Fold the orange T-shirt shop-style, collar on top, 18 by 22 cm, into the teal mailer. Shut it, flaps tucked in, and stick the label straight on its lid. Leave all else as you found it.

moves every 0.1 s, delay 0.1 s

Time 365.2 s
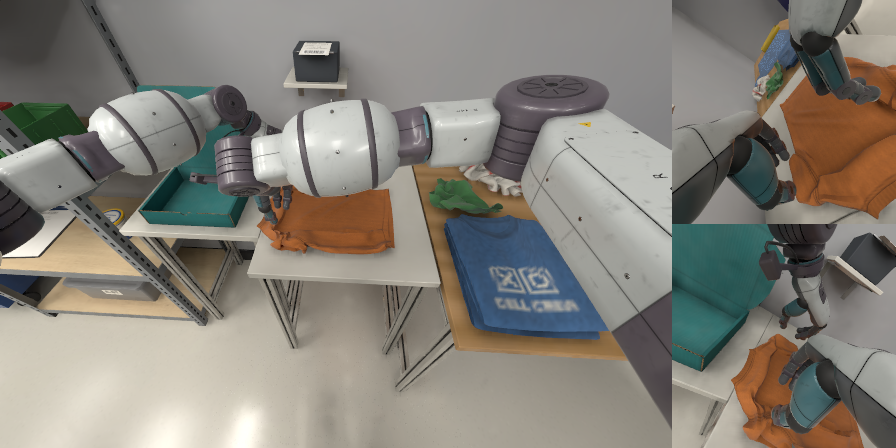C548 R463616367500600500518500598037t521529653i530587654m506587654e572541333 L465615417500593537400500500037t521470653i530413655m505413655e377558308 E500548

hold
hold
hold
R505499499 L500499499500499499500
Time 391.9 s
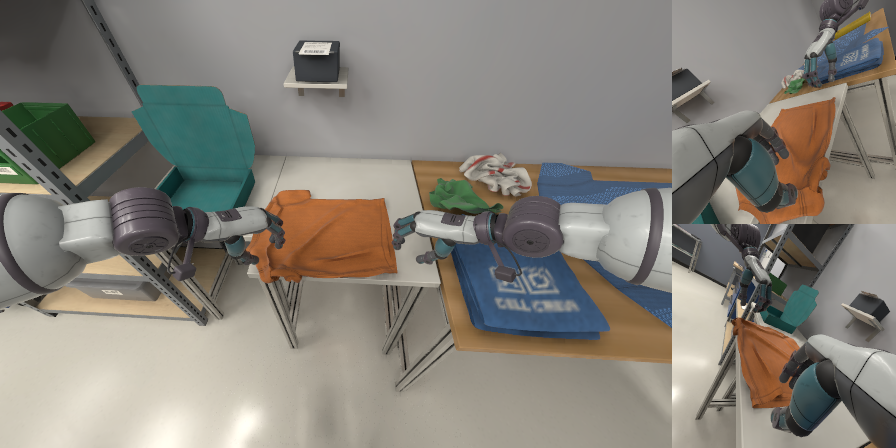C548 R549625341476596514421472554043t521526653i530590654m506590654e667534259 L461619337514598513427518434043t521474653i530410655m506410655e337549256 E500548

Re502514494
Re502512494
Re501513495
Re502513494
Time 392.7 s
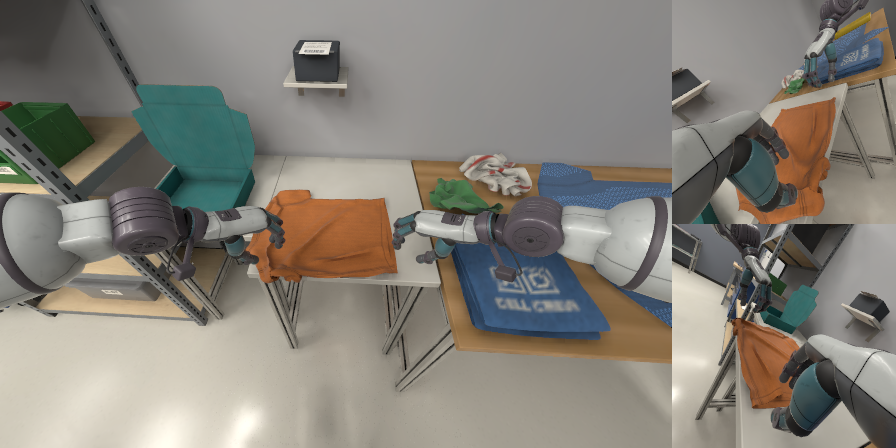C548 R549625341476596514421472554043t521526653i530590654m506590654e668543254 L461619337514598512427518434043t521474653i530410655m506410655e337549255 E500548

Re501511495
Re500510496
Re500510496
Re500510496
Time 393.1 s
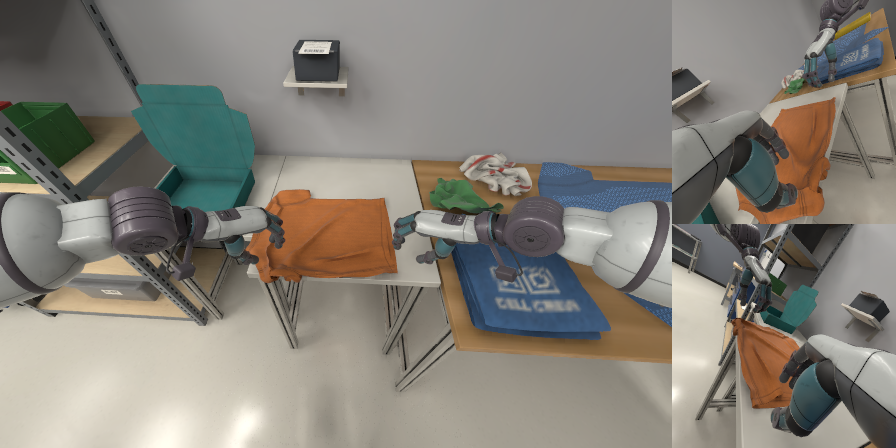C548 R549625341476596514421472554043t521526653i530590654m506590654e668548252 L461619337514598512427518434043t521474653i530410655m506410655e337549255 E500548

Re500510496
Re500511495
Re500512495
Re500512495
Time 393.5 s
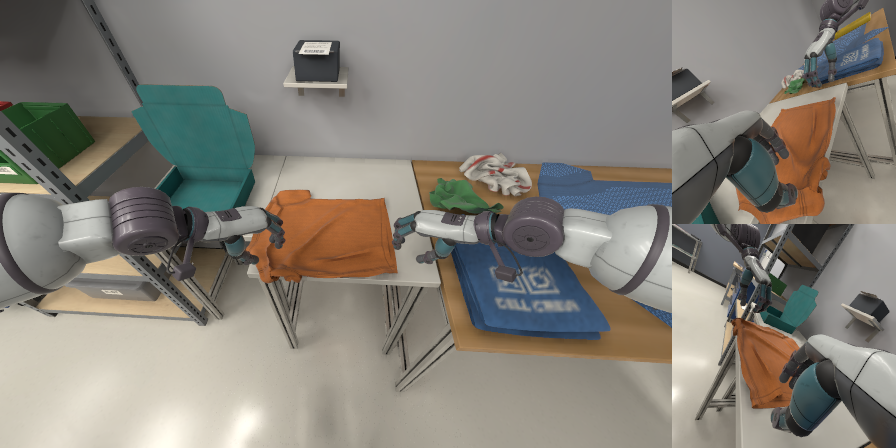C548 R549625341476596514421472554043t521526653i530590654m506590654e668552250 L461619337514598512427518434043t521474653i530410655m506410655e337549255 E500548

hold
Re499511496
R502500502500496500500 L499500501499502501500m500499500
R505501504501490501500 L497500503499507501500
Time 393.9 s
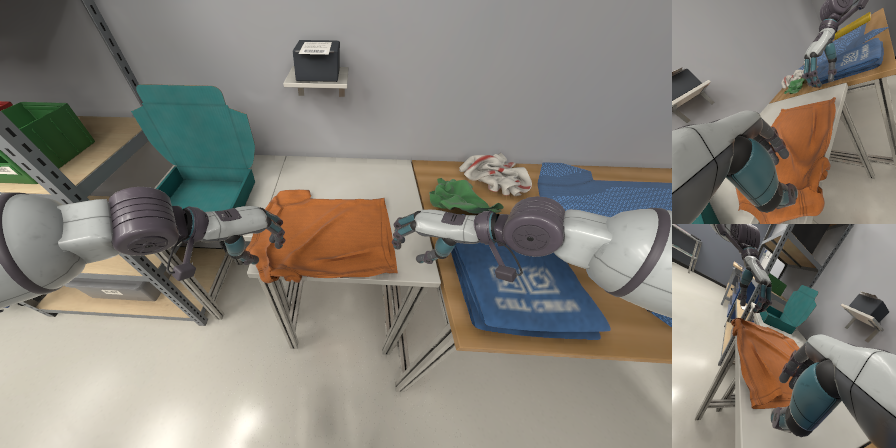C548 R549625341476596514420472554043t521526653i530590654m506590654e668556249 L461619337514598512427518435043t521474653i530410655m506410655e337549255 E500548

R508500508502485502500t500499500i500501500m500501500 L497499504500509500500
R507501509502484502500 L497499503500507500500
R506500508501484502500 L498499502500504500500
R506500506501485502500
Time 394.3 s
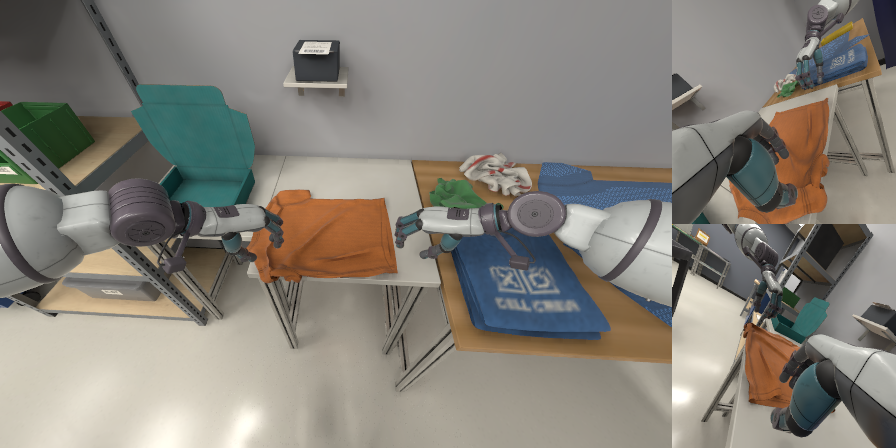C549 R551625343471595511412469536044t521526653i530590654m506591654e667558250 L459619338514598511420517442044t521474653i530410655m506409655e337547256 E500548

R506499506501487502500
R504500505501490501500
R502500504501492501500
R502500503500495500500
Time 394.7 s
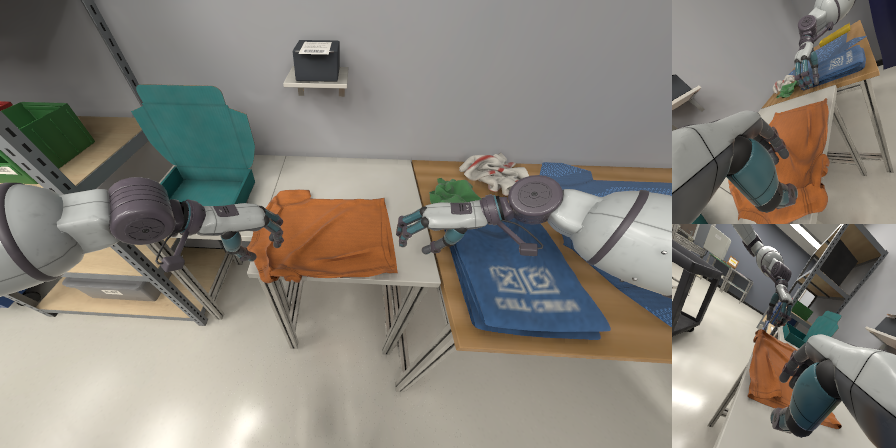C548 R553625345467594507408466520044t521526653i530590654m506591654e665563254 L459618338514598510420518443044t521474653i530410655m506409655e337547256 E500548

R501500502500497500500
hold
R500500500
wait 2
R500500500500501500500 L500501499t500501500i500499500
R499500499500503500500 L499501499500499500500t500502500m500499500
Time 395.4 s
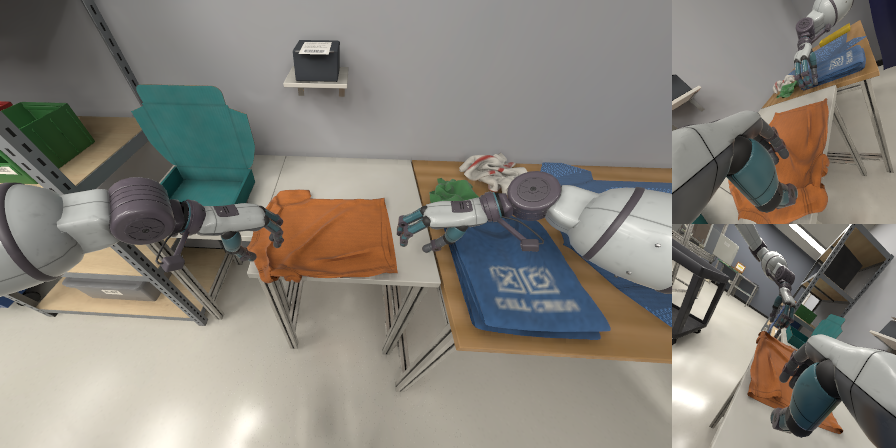C548 R554625346466594506407466516044t521526653i530590654m506591654e665564255 L460618338514598510420518443044t521474653i530410655m506409655e337547256 E500548

R498501498499505499500 L498502498500497499500i500499500
R498501497499507499500 L498503496501495499500
R497500497500509499500 L498505495502493498500i500499500m500499500
R496500496500511499500t500501500m500499500 L497505495502493498500t500501500
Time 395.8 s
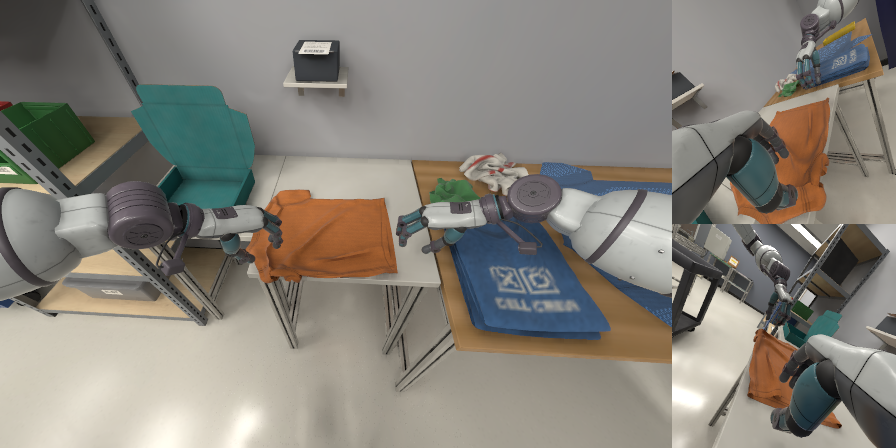C549 R553625345468594508408467522044t521526653i530590654m506591654e665563254 L459619337515598511422519440046t521476653i530409655m506408655e337548254 E500548

R496500496499513499500t501503500 L497505494503492498500i500499500m500499500
R495501496499515499500t501506500i500497500m500498500 L497505494503491498500
R494501495499516499500t500500501i500501500m499500500 L497507493503491497500t500501500i500499500m500499500
R493501494499517499500t500498500i500500501 L496507493503491497500
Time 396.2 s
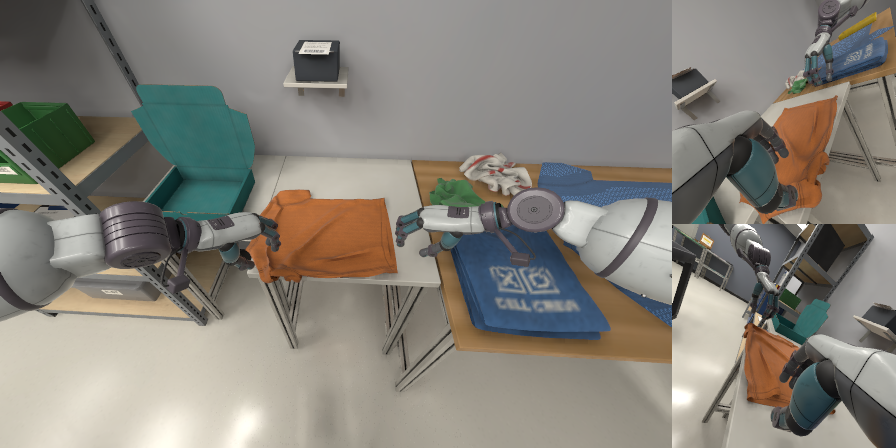C548 R552625344471595512413469539041t522528653i530590654m506590654e667559250 L458621335516597517430523432048t521476653i530408655m506407655e335550250 E500548

R493500494499516499500 L496508493504491497500t500502500i500498500m500499500
R493501494499516499500i500499500 L497507493504491497500t501501500i499500500
R493502494499517499500m501499500 L497508493504492497500t501502500i500499500m500499500
R492502494500518498500i500499500 L498507493504493497500t500501500
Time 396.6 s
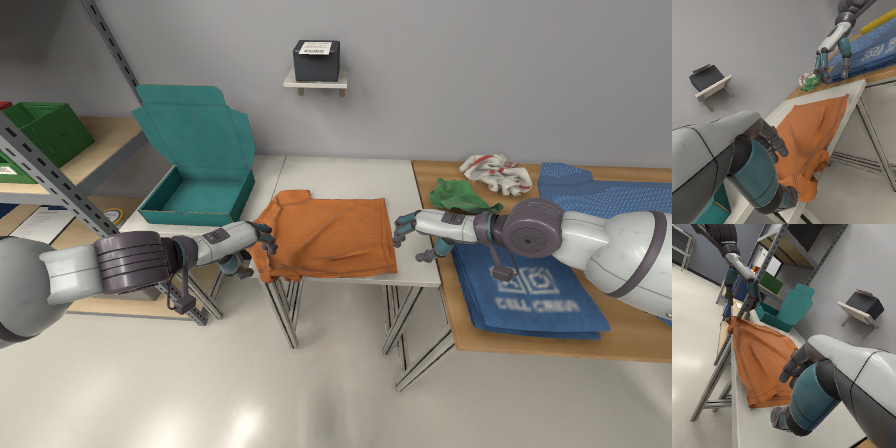C548 R549626342476596516424471559043t521527653i530590655m505590654e668558248 L457624333518596523441529425051t521478653i530406655m506406655e334552244 E500548

R492501494500518498500t500501500 L498507493504494497500t500501500i500498500m500499500
R493501495500517499500 L498506494504494497500t500501500
R493502495500516499500 L498507494505495497500
R493503495500516498500i500499500 L499507494507496497500
